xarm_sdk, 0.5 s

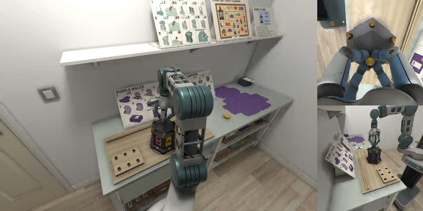R 440 -293 236, -3 4 -100, 61 -79 -5, 16, tips 0 -17 157, 17 0 157, 0 18 157, -18 0 157. Base. Camera 8 107 752, 63 -52 -58, -64 -77 0
arm.set_servo_cartesian([440.4, -293.1, 236.0, -177.3, -0.1, 37.9])
arm.set_gripper_position(83)
arm.move_thumb(0.0, -17.0, 156.9)
arm.move_index(17.2, 0.0, 157.3)
arm.move_middle(0.0, 17.8, 157.2)
arm.move_ring(-17.6, 0.0, 157.0)
base.move(0.0, 0.0, 0.0)

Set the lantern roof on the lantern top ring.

arm.set_servo_cartesian([440.5, -293.1, 227.1, -177.4, -0.2, 37.9])
arm.set_gripper_position(4)
arm.move_thumb(0.0, -3.1, 150.0)
arm.move_index(-4.7, 0.0, 145.3)
arm.move_middle(2.0, -3.4, 145.0)
arm.move_ring(2.1, 0.0, 145.4)
